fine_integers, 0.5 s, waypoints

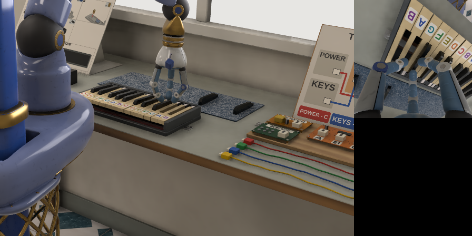R 369 -221 68, -7 1 -100, 24 97 -1, 24, tips 0 -20 146, 17 10 146, -18 10 146. Base. Camera -1140 -750 611, 89 29 -35, 33 -94 5
36949,-22064,6822,-3792,-30475,-35,2449,0,-2011,14606,1736,1024,14639,-1764,1038,14613,0,0,0

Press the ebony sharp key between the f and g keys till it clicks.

36905,-21958,5690,-3800,-30485,-37,2486,0,-1994,14601,1784,1110,14741,-1802,1077,14718,-1,3,-2
